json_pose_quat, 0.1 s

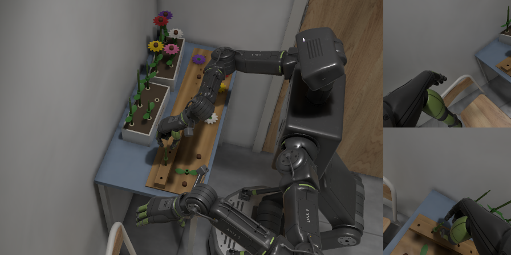R 469 99 922, 1 19 -98, 100 0 1, 11, tips 15 29 124, 15 65 126, 6 43 74, -10 40 67, -22 39 60. L 382 448 1071, 0 0 -100, -100 0 0, 96, tips 15 12 123, 21 -106 124, 4 -106 125, -13 -107 122, -28 -104 102. Base. Camera 221 992 2254, 11 -60 -80, -97 -25 5
{"right": {"position": [0.469, 0.099, 0.922], "rotation": [0.063, -0.705, -0.703, -0.069], "gripper": 0.011, "thumb": [0.015, 0.029, 0.124], "index": [0.015, 0.065, 0.126], "middle": [0.006, 0.043, 0.074], "ring": [-0.010, 0.040, 0.067], "little": [-0.022, 0.039, 0.060]}, "left": {"position": [0.382, 0.448, 1.071], "rotation": [0.002, 0.707, -0.707, 0.000], "gripper": 0.096, "thumb": [0.015, 0.012, 0.123], "index": [0.021, -0.106, 0.124], "middle": [0.004, -0.106, 0.125], "ring": [-0.013, -0.107, 0.122], "little": [-0.028, -0.104, 0.102]}, "base": [0.000, 0.000, 0.000]}

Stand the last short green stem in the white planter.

{"right": {"position": [0.470, 0.102, 0.905], "rotation": [0.063, -0.705, -0.703, -0.071], "gripper": 0.009, "thumb": [0.015, 0.032, 0.124], "index": [0.015, 0.062, 0.126], "middle": [0.006, 0.043, 0.075], "little": [-0.021, 0.039, 0.060]}}
